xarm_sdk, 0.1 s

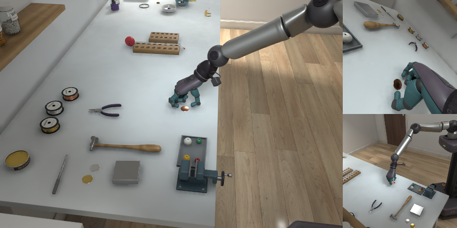R 686 215 5, 0 0 -100, 50 86 1, 27, tips 16 18 107, 16 77 107, 6 43 74, -10 40 66, -21 39 59. Camera -26 826 748, 61 -47 -64, -61 -79 0
arm.set_servo_cartesian([685.9, 214.7, 5.0, 179.7, 0.1, 149.8])
arm.set_gripper_position(243)
arm.move_thumb(16.5, 17.7, 106.8)
arm.move_index(16.1, 76.8, 107.1)
arm.move_middle(6.2, 43.4, 74.4)
arm.move_ring(-10.1, 40.4, 66.0)
arm.move_little(-21.3, 38.6, 59.4)

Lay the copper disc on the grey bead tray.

arm.set_servo_cartesian([686.3, 214.5, -2.1, 179.8, 0.0, 150.2])
arm.set_gripper_position(244)
arm.move_thumb(16.4, 17.5, 106.9)
arm.move_index(15.6, 76.8, 106.9)
arm.move_middle(6.1, 43.2, 74.3)
arm.move_ring(-10.2, 40.4, 66.2)
arm.move_little(-20.9, 38.6, 59.4)
